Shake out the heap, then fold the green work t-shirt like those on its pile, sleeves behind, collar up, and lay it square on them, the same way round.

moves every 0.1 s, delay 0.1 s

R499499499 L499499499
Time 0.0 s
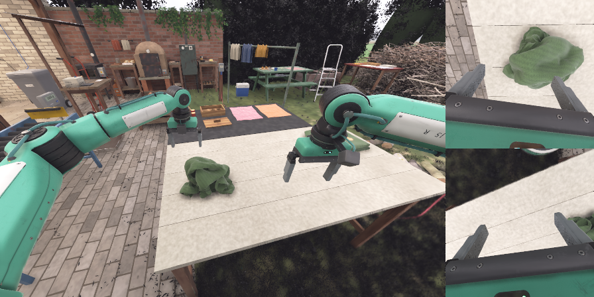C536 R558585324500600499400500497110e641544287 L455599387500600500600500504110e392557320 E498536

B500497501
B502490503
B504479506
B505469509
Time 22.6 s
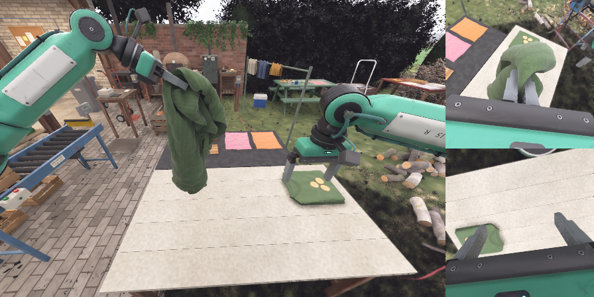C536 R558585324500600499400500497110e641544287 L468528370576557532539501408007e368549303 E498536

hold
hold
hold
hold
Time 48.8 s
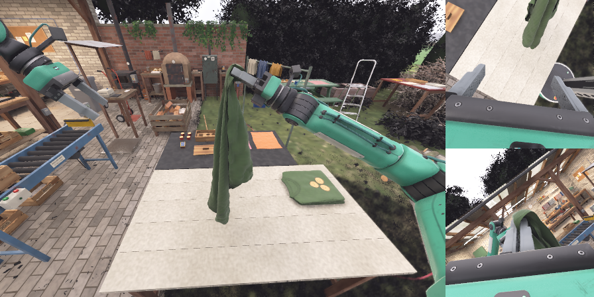C536 R504521371415461535511552584003e626574308 L407544354553582522539500408109e345553274 E498536

R502490504484496506500
R502490504485496506500
R502490504485496506500
R502491504484496507500
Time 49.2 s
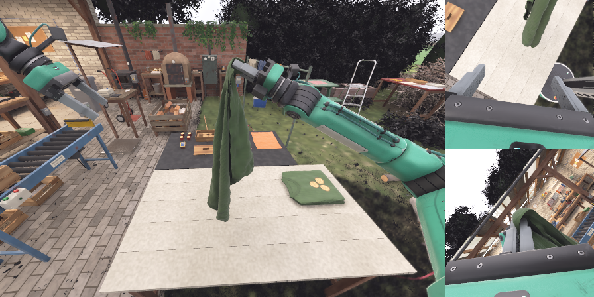C536 R505516373416462540501571570003e626570308 L407544354553582522539500408109e345553274 E498536

R502491503484496506500
R501492502485496506500
R501492502485495506500
R501492501485495506500
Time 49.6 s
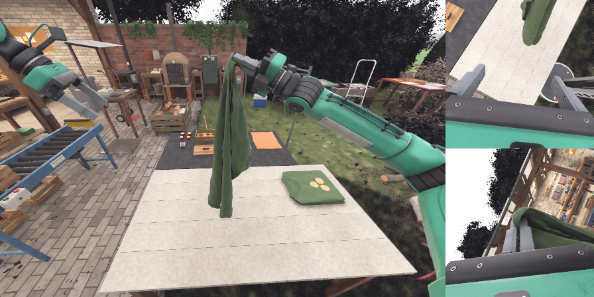C536 R506513376417465543490586550003e626567309 L407544354553582522539500408109e345553274 E498536

R501491500485495506500
R500492500485495506500
R500493500485495506500
R499493499484495505500
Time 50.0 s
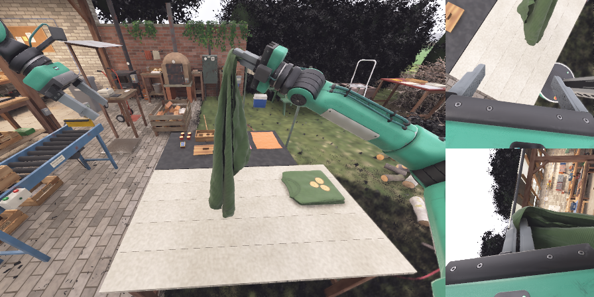C536 R505510377417467544478593528003e626562309 L407544354553582522539500408109e345553274 E498536

R499493498484495505500
R497494500484496504500
R495497503484497502500
R495499507484498499500e496471498
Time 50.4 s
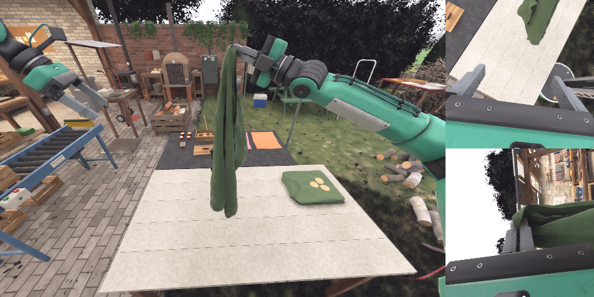C536 R505508378416472546470595503003e626553308 L407544354553582522539500408109e345553274 E498536

R494501509483499497500e492485504
R492502508482499497500e489488507
R493501507483500497500
R494502506483501497500
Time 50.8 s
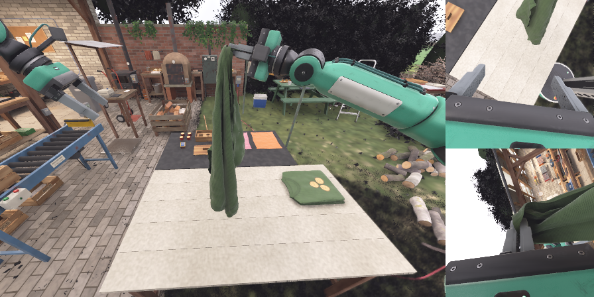C536 R502508382414486549472594479003e624544308 L407544354553582522539500408109e345553274 E498536

R494502504483500497500
R496502503483501497500
R496502502483501497500
R496502501483501497500e489485503
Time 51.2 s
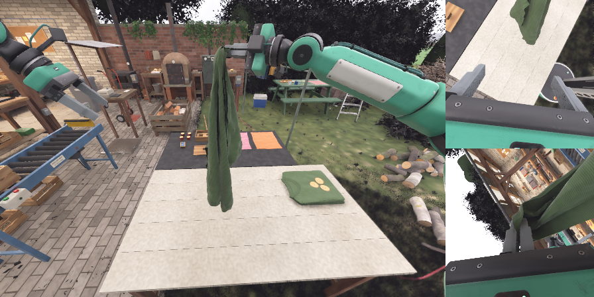C536 R499510385414503551476586455003e620538309 L407544354553582522539500408109e345553274 E498536

R497502499483502497500
R497501498484502497500
R498500497484502497500
R498501495483502496500
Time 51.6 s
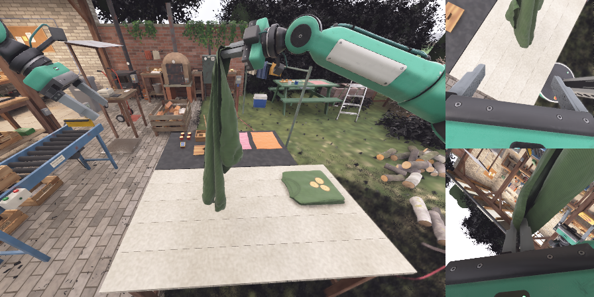C536 R497511386416520550479573435003e616531310 L407544354553582522539500408109e345553274 E498536

R499501494483503496500
R500500493484503496500
R500500492484503496500e488484500
R501500491484504496500
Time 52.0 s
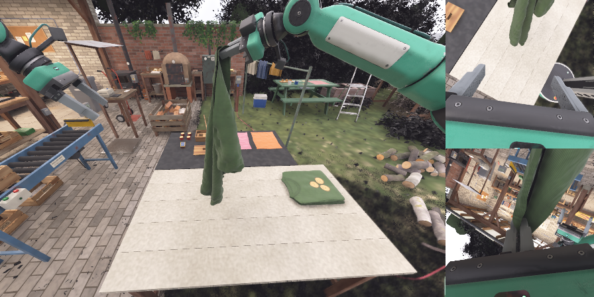C536 R496511384419537546480555419003e611526310 L407544354553582522539500408109e345553274 E498536

R501499489484504495500
R502499488484504495500
R502498488485504495500
R503497486485505494500
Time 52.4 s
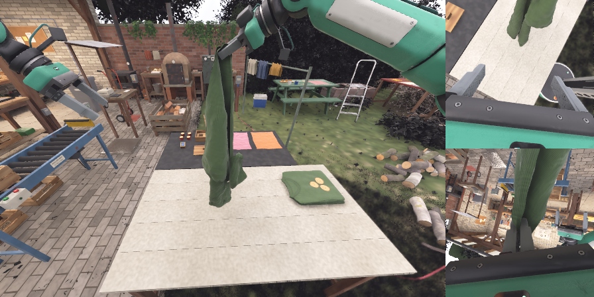C536 R496512380425553539478535409003e607518309 L407544354553582522539500408109e345553274 E498536

R504497485485505494500
R504496483485505494500e486484497
R505496483485505493500e486484496
R506495483487505493500e487486497
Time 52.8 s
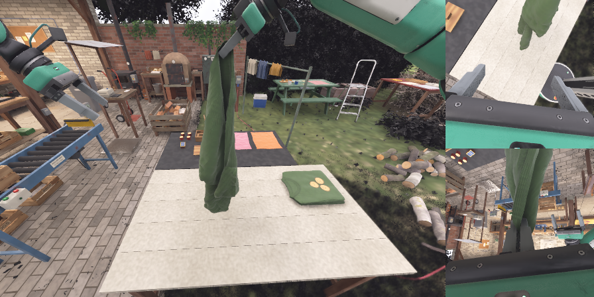C536 R496511374433568530473516405003e602512308 L407544354553582522539500408109e345553274 E498536

R506496485489505494500e489489498
R505497488492504496500
R504497492495502497500
R503498495497501499500
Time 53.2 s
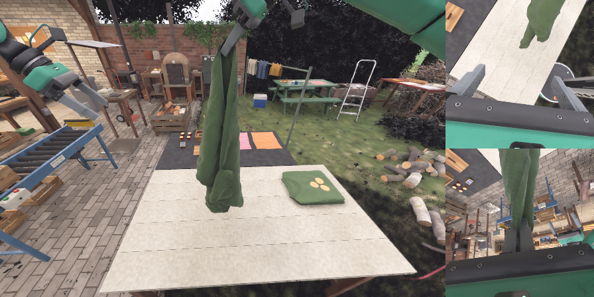C536 R498510369441578522468502405003e598506306 L407544354553582522539500408109e345553274 E498536

hold
hold
hold
hold
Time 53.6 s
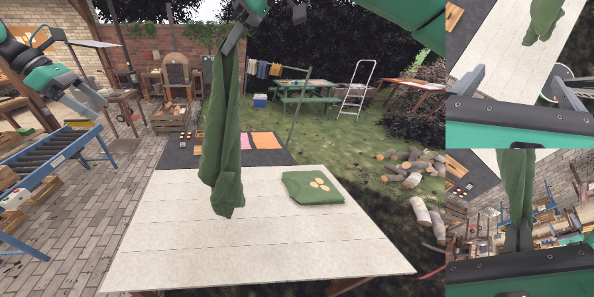C536 R498510368442579520467500406003e597506306 L407544354553582522539500408109e345553274 E498536

hold
R502495498 L502495498
R502488498e496490501 L502488498e501490503
R502480498e496482501 L502480498e501482503
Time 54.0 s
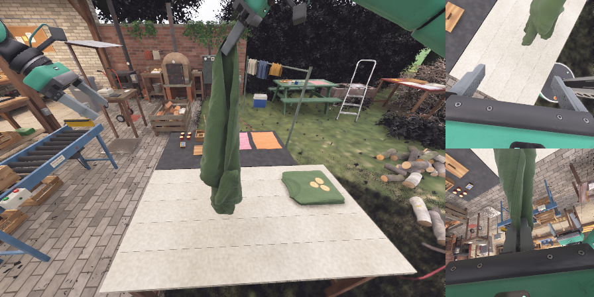C536 R498509368442579520467500406003e597506306 L408544354553582522539500408109e345553274 E498536

R502474498e495480502 L501475498e502478504
R502478498e496482503 L501479498e502481503
R501481498e497483503 L501481499e501482503
R502481499e498483503 L501480499e501482503
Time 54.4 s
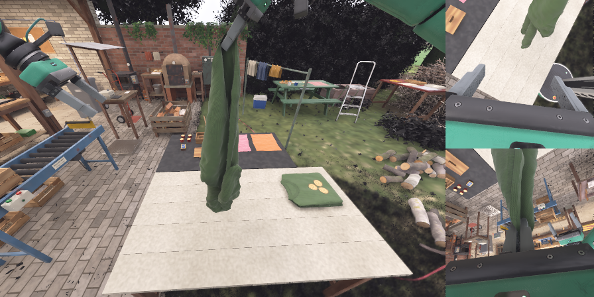C536 R498507368442579520467500406003e596505306 L407542354553582522539500408109e346552275 E498536

R502481499e498482503 L502481499e501482503
R502481498e498481502 L502481499e501481502
R502483497e499483502 L502483498e500482501
R502489497e500488503 L502490497e500488500
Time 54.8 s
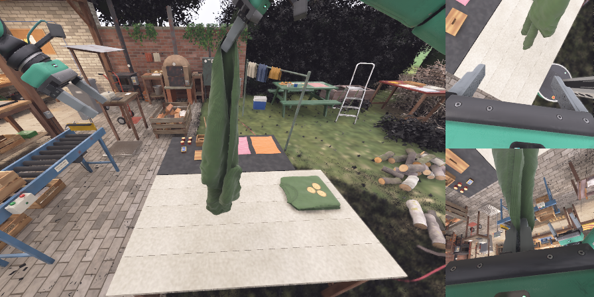C536 R498508368442579520467500406003e597505306 L408542354553582522539500408109e346552275 E498536

R502497498
L501499499
hold
hold
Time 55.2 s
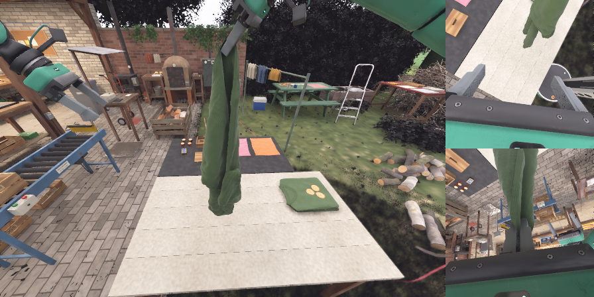C536 R498510368442579520467500406003e597506306 L407544354553582522539500408109e345553274 E498536

hold
hold
hold
hold
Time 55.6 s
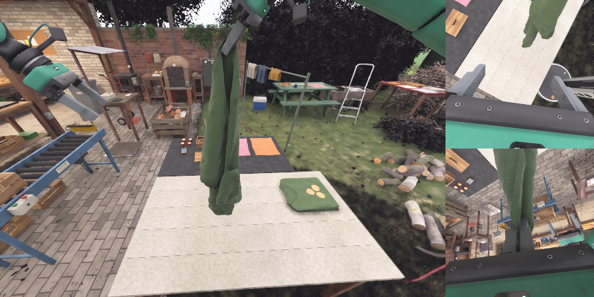C536 R498509368442579520467500406003e597505306 L407544354553582522539500408109e345553274 E498536

hold
hold
hold
hold
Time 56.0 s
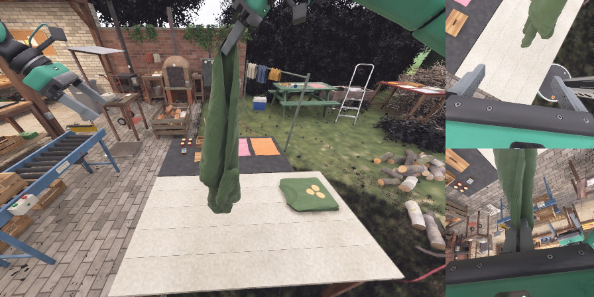C536 R498509368442579520467500406003e597505306 L407544354553582522539500408109e345553274 E498536

hold
hold
hold
hold
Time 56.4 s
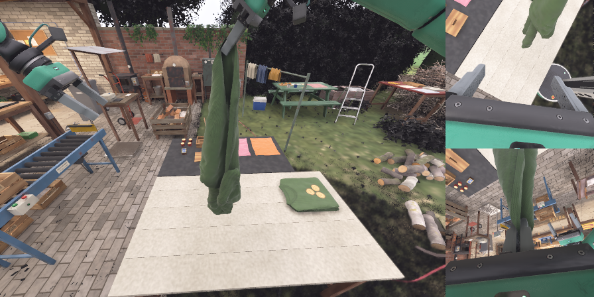C536 R498509368442579520467500406003e597505306 L407544354553582522539500408109e345553274 E498536

hold
hold
hold
hold
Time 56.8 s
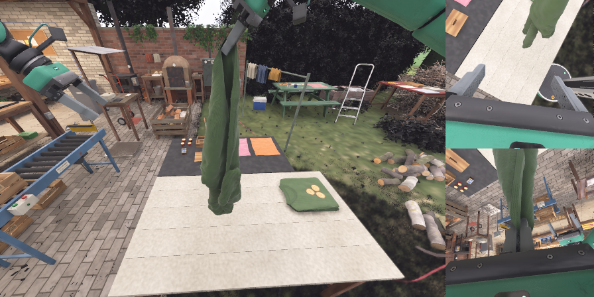C536 R498509368442579520467500406003e597505306 L407544354553582522539500408109e345553274 E498536

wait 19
L502499498
R502499499498503500500 L505502498501500499500
R502501499496507500500 L508506497501499498496
R502502499495511501500 L512510496502498497500
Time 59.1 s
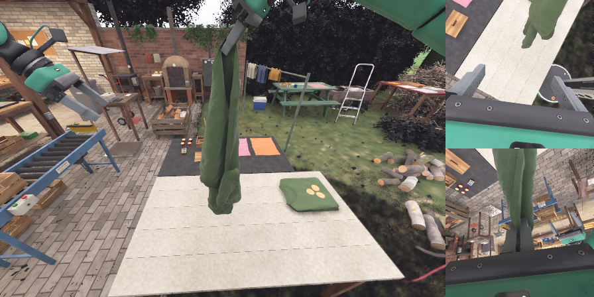C536 R498510368443579520464498407003e597505306 L408545354554581523539500408109e345553274 E498536

R503503500493513501500 L514513495503498496494
R504503500492514501500 L515514495503498496500
R503503500492515501500 L516515495503499495497
R503503500492515501500e495493496 L516515495503499495500
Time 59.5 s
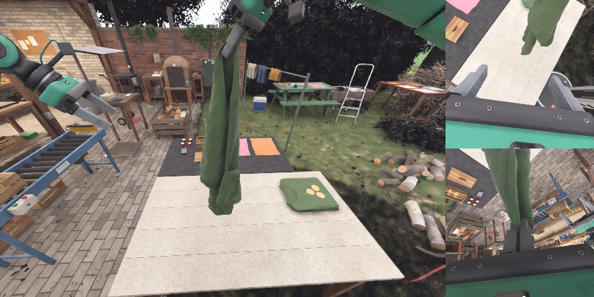C536 R499511369446581523446488417003e597504305 L414551353558577527542501409099e343557270 E498536

R503503500492515501500 L516515495503498496497
R503503500492515501500 L516515495503498496500
R504504500492515501500 L515514495503498496500
R504503500492515501500 L515514496502498496500
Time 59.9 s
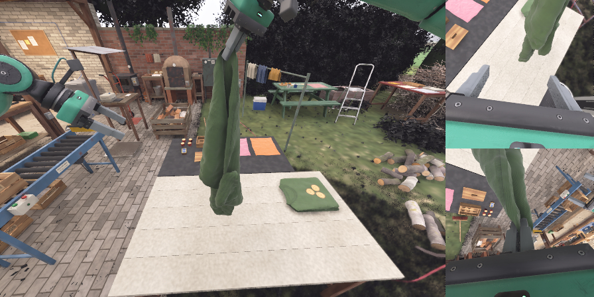C536 R499513369450583524429477433003e595501303 L421559351562572532544502410096e341561266 E498536

R503503500492515500500 L516514496502498495495
R503503500493515500500e492493498 L516515495503499495500
R502503500493515501500 L515515495503499496497
R503503499492515501500 L515514495503498496500
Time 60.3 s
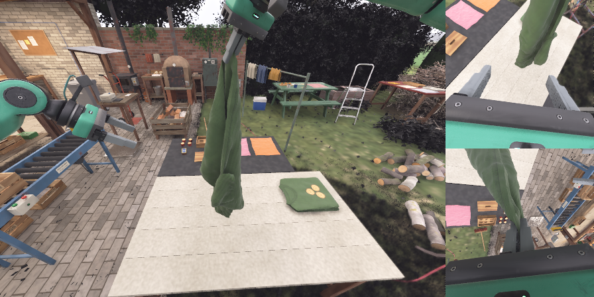C536 R500515370456586525416470454003e593498302 L427566350566566536546502411088e339564262 E498536

R504503499492515501500 L516514495503498496497
R503503500492514501500e492495499 L516515495503498496500
R503503500492514501500 L515515495503498495497
R503503499492515501500 L515515495503498495500
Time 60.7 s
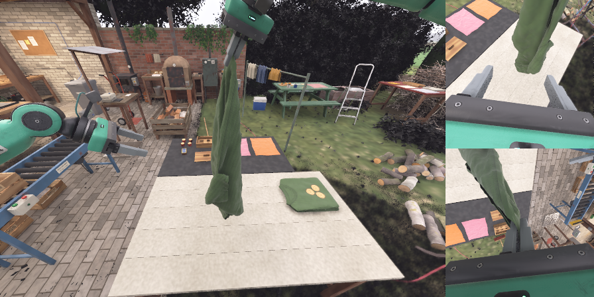C536 R500518371460589523409464478003e591496301 L433573348569560541550503413082e338567259 E498536

R503504499493515501500 L515515495503499496497
R503503500493515501500 L516514495502499496500
R503503500493515501500 L516514495502498496497e500501500
R503503500495516501500e491495498 L515515495503498496500
